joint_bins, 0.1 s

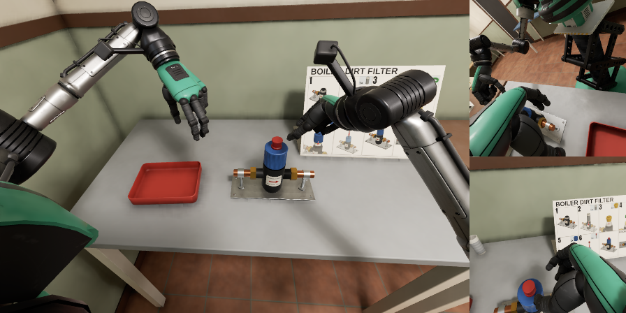R joints 54 11 -44 106 30 -82 74, 519 99 234, 3 61 -80, 100 -6 -1, 29, tips 15 16 124, 15 77 126, 6 43 75, -10 40 66, -21 39 60. L joints 64 66 -38 89 116 -110 -79, 419 334 239, 1 -1 -100, 33 94 0, 75, tips 15 -1 124, 23 -92 125, 6 -92 125, -10 -40 66, -21 -39 60. Torso joints 284. Base. Head 27 38. Camera 113 40 505, 65 36 -67, 46 -89 -4

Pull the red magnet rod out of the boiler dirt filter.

128 129 125 127 128 130 130 63 128 131 128 128 125 128 128 128 128 128 128 128 128 128 128 128 128 128 128 128 128 128 201 128 128 128 128 128 128 128 128 128 128 128 128 128 128 128 128 128 128 128 128 128
